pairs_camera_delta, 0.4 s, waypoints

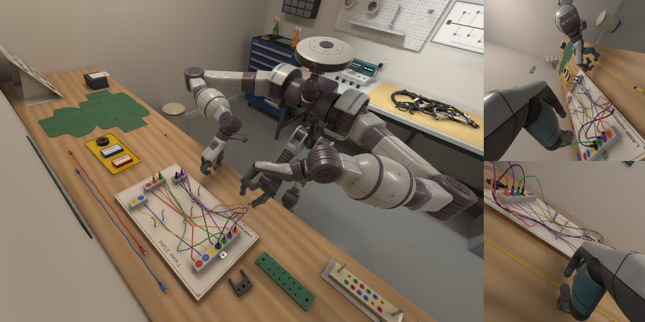R -146 49 1051, -14 75 65, -68 41 -61, 7, tips 24 39 133, 26 79 135, 8 54 93. L 25 114 704, -57 79 22, 71 61 -36, 18, tips 21 -31 153, 23 -84 155, 9 -54 93. Base. Camera 777, 11 -73 -67

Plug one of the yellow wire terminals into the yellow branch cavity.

R: position x=+0 y=+2 z=+2 thumb thumb_x=+1 thumb_y=+0 thumb_z=+0 index index_x=+0 index_y=+0 index_z=+0 middle middle_x=+0 middle_y=+0 middle_z=+0 | L: position x=+0 y=+0 z=+0 grip=-13 thumb thumb_x=+1 thumb_y=-11 thumb_z=-2 index index_x=+2 index_y=+11 index_z=-2 middle middle_x=+0 middle_y=+0 middle_z=+0 | base forward=+0 left=+0 turn_left=+0.0
